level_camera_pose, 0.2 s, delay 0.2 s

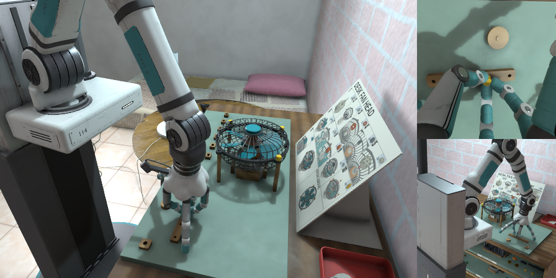R -58 525 528, -7 99 16, 93 1 37, 7, tips 0 -10 144, 111 -36 130, 7 11 145, -7 10 145, -110 -36 130. Base. Camera 567, 0 52 85, 100 0 0
R485631382493599516593501537007t500500500i500500500m500500500r500500500l500500500 B500500500

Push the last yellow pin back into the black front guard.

R486617383494599515595501532031t500534468i499500500m479470468r521471469l499500499
